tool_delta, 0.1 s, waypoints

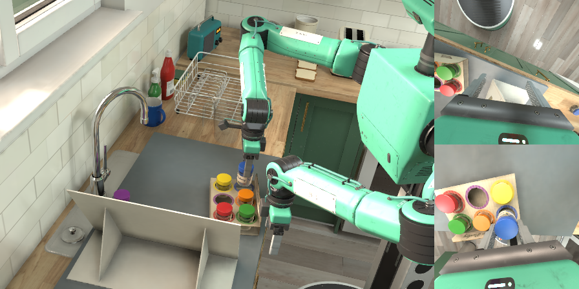R 182 934 1299, 0 100 -1, 0 1 100, 47. L 228 907 968, -1 100 0, 2 0 -100, 90. Base. Camera 1071, 5 55 83, 100 -9 0

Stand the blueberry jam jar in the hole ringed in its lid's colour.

R500501505500500499489 L500500500500499500500 B500500500
